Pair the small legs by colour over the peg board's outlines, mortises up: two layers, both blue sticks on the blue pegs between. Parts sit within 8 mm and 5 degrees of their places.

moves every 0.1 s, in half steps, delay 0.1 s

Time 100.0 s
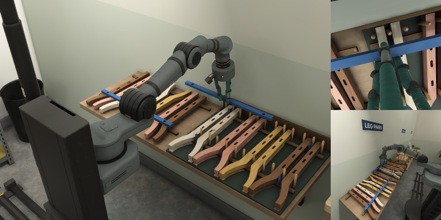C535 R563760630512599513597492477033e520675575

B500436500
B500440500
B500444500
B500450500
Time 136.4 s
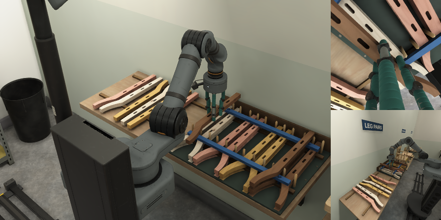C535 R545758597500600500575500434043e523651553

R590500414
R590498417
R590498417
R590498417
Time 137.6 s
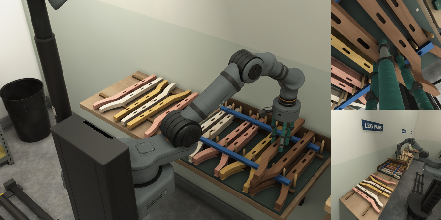C535 R605758542500600500575500434043e559660518

R563512443
R541514463
R520508484
hold
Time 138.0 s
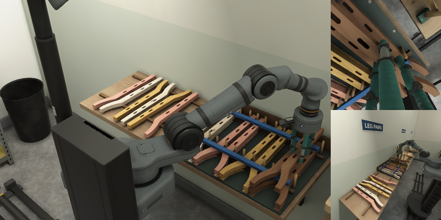C535 R617761531500600500575500434043e565667512

hold
R499500502
R499502502
R501514503502498501500
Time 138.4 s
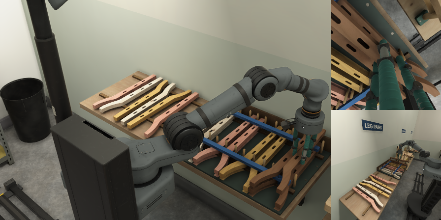C535 R617761531500600499575499434043e565667512

R504528502
R502536501
R500536500
R500530500
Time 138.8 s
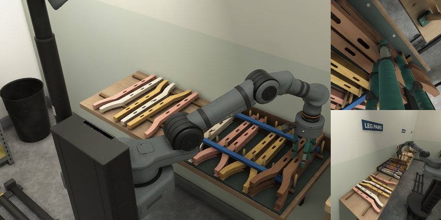C535 R618767531500600500576500435043e567671512

R500522500
R500512500
hold
hold
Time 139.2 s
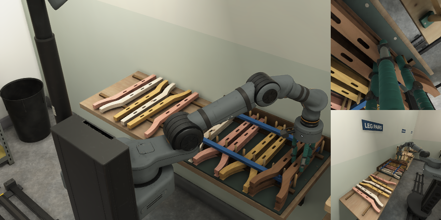C535 R618771531500600500576500435043e568673513

R500500500
hold
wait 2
R502500501500500500510
R502500501500500500506
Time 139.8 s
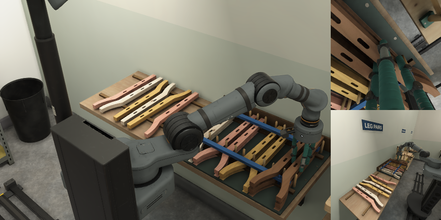C535 R618771531500600500576500435043e568673513

R500500500
hold
R500492500
R500472500
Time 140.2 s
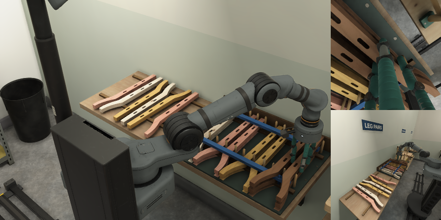C535 R618771531500600500576500435050e568672513

R488454509
R459446534
R431452560
R412472578
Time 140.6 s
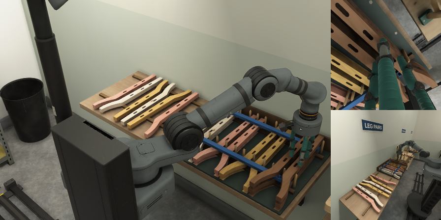C535 R612761536500600501576500435050e561661516

R405490583499502502500
R402498584
R402500584
R402500585
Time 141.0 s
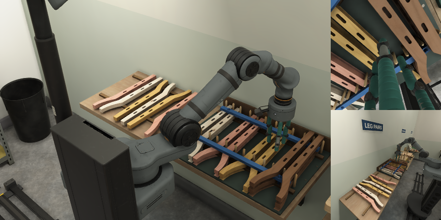C535 R592759554500600500575500434050e548652528

R402500585500502500500
R404500585
R404500585
R404502585499502502500
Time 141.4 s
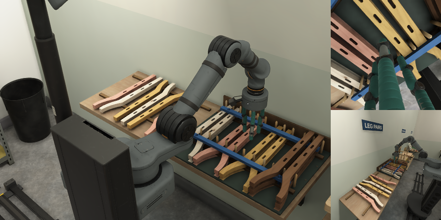C535 R570759573501600500575500433050e535649541

R404502585
R404500585
R404500585
R406500581
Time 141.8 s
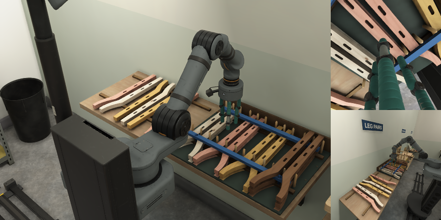C535 R549759591500600500574500433050e522650554

R415500572502502501500
R436500556
R459500534
R482500516
